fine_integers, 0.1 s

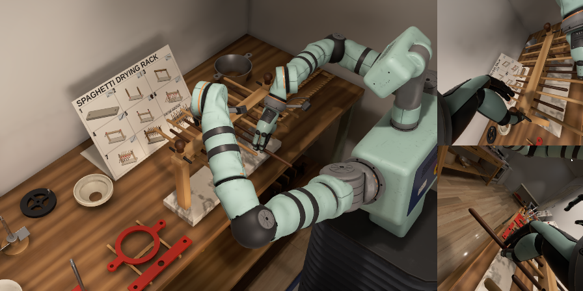R 357 170 247, 0 10 -99, -6 99 10, 5, tips 12 33 105, 18 52 107, 3 51 107. L 440 332 386, 0 0 -100, -87 50 0, 35, tips 12 -16 105, 18 -63 105, 4 -63 105. Base. Camera -174 992 1250, 45 -53 -72, -76 -65 1
35718,17036,24713,-918,31296,1606,526,1232,3341,10457,1772,5179,10660,296,5075,10713,44006,33155,38580,15725,-27154,35,3458,1223,-1564,10472,1785,-6270,10533,352,-6294,10517,0,0,0

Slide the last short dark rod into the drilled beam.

35897,17075,24756,-904,31292,1590,0,1290,4186,10181,1748,4765,10552,327,4622,10545,43996,33150,38591,15727,-27157,15,3438,1239,-1484,10439,1828,-6342,10570,288,-6300,10578,-1,-3,0
